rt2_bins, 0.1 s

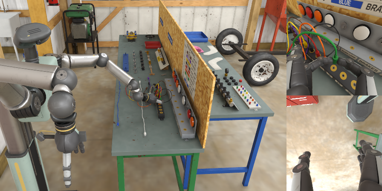R 341 -592 435, 0 0 -100, 0 100 0, 126, tips 0 -75 145, 23 74 147, 0 74 147, -23 74 147. L 764 389 92, 74 50 -46, 57 -82 1, 7, tips 0 15 129, 23 -88 141, 0 -10 131, -23 -76 146. Base. Camera 537 -1236 1057, 5 87 -49, 100 -6 0

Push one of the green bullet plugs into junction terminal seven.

0 128 128 128 128 128 128 0 128 128 128 128 128 128 128 128 128 128 128 128 128 128 128 128 128 128 255 128 129 129 128 126 127 128 127 129 128 127 127 128 128 128
